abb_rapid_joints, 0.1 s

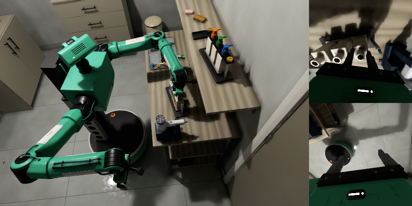R joints 18 116 -8 105 117 -95 10, 403 -565 330, 0 0 -100, 0 -100 0, 110. L joints 95 17 -91 85 -86 91 -113, 621 15 155, 0 0 -100, 0 -100 0, 38. Torso joints 528. Base. Camera 650 -773 1250, -15 55 -82, 99 11 -10
T_ROB_R: MoveAbsJ [18.3,116.4,-7.6,104.8,117.4,-94.7,9.9], vmax, fine, tool0;
T_ROB_R: g_MoveTo 110.0;
T_ROB_L: MoveAbsJ [94.8,17.4,-91.3,84.7,-85.5,90.5,-112.8], vmax, fine, tool0;
T_ROB_L: g_MoveTo 38.3;
Set_torso [528.2];
Set_base [0.0,0.0,0.0];

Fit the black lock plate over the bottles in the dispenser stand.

T_ROB_R: MoveAbsJ [18.4,116.4,-7.7,104.8,117.4,-94.7,9.9], vmax, fine, tool0;
T_ROB_L: MoveAbsJ [95.4,17.4,-90.8,84.8,-85.0,91.2,-112.7], vmax, fine, tool0;
Set_base [-0.1,0.2,0.0];
